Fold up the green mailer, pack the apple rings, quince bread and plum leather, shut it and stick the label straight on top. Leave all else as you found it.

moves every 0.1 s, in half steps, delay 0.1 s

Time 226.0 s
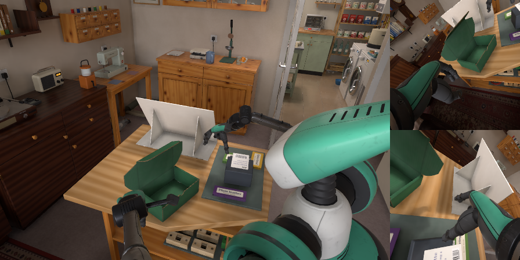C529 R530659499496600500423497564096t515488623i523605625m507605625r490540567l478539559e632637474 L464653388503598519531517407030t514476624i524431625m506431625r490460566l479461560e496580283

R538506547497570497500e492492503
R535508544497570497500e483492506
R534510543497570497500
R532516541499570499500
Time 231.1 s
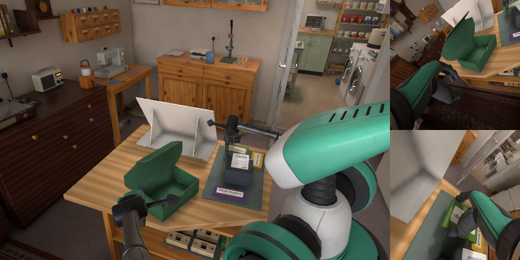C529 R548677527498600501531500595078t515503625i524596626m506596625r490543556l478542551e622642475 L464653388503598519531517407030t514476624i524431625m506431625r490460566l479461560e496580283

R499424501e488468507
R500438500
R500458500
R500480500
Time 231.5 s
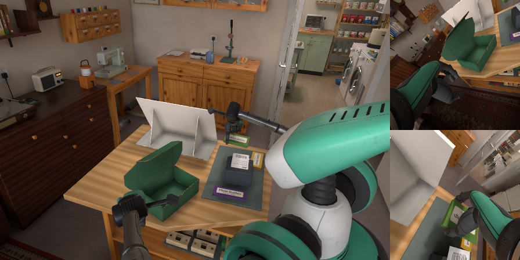C529 R548663528498600501531500595078t515503625i524596626m506596625r489543556l478542551e620637476 L464653388503598519531517407030t514476624i524431625m506431625r490460566l479461560e496579283

hold
R500500500
hold
hold
R495500487499496499500
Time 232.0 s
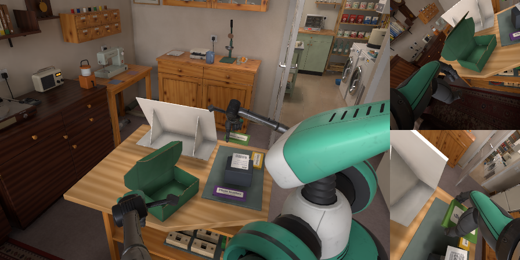C529 R548661528498600501531500595078t515503625i524596626m506596625r489543556l478542551e619636476 L464653388503598519531517406030t514476624i524431625m506431625r490460566l479461560e496580283

R491500469499490499500
R483498443500480500500
R476496420500472500500
R470494406499468499500
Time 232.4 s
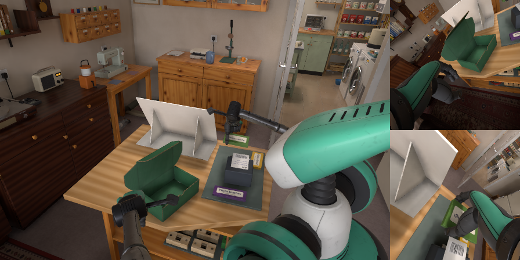C529 R545660520498600501522500598078t515503625i524596626m506596625r489543556l478542551e620637476 L464653388503598519531517406030t514476624i524431625m506431625r490460566l479461560e496580283

R470494401499466499500e504496501
R468494399499464499500
R467494401499464499500
R460494402499466499500
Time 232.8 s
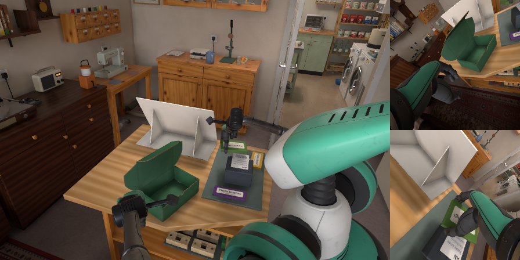C529 R539659499499600500497500600078t515503625i524596626m506596625r489543556l478542551e622637476 L464653388503598519531517406030t514476624i524431625m506431625r490460566l479461560e496580283

R453498404499466499500
R445502410499466499500
R436504416500466500500e446502499
R430508423500468500500e438500496
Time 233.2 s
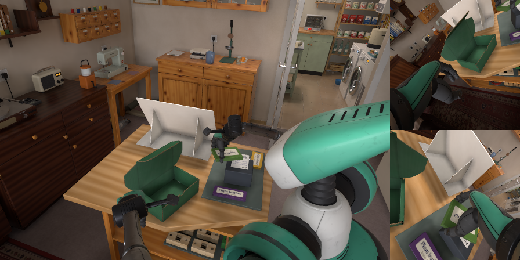C529 R529658480500600500473500596078t515503625i524596626m506596625r489543556l478542551e615639476 L464653388503598519531517406030t514476624i524431625m506431625r490460566l479461560e497580283

R425510427500470500500e430502492
R420512430497470500500e426506488
R419510432499470501500t502527498i499484501m500489499e426504485
R420512433500472500500e429502482
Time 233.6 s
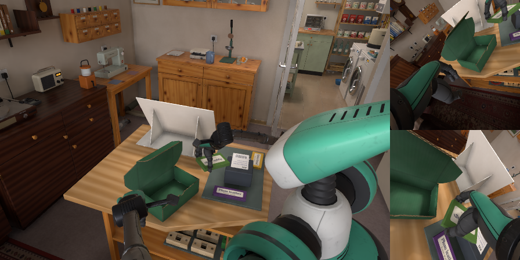C529 R511660464500600500451500587078t515503625i524596626m506596625r489543556l478542551e598640474 L464653388503598519531517406030t514476624i524431625m506431625r490460566l479461560e497580283

R420514433500472500500e430500478
R419512435500470503500e433498475
R420512433500470503500e434498471
R420512433499472501500e434496468
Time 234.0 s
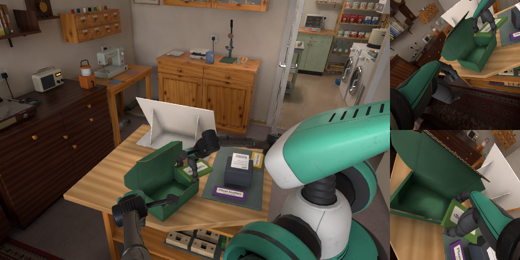C529 R496662452500600500436500577078t515502624i524596626m506596625r489543556l478542551e587641470 L464653388503598519531517406030t514476624i524431625m506431625r490460566l479461560e497580283

R420514439499472501500
R421528462501478501500
R427538487501484501500
R448538506
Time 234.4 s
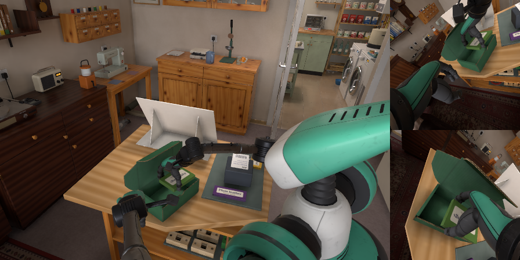C529 R478667441501600500423501563078t515502624i524596626m506596625r489543556l478542551e572641462 L464653388503598519531517407030t514476624i524431625m506431625r490460566l479461560e497580283

R471530514
R488518513
hold
hold
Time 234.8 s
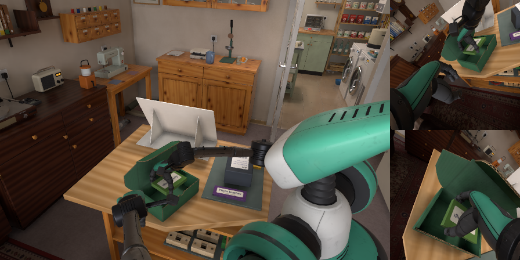C529 R474671443500600500422500562078t515502624i524596626m506596625r489543556l478542551e570642460 L464653388503598519531517406030t514476624i524431625m506431625r490460566l479461560e496580283

hold
R500510500
R500522500
R499540501
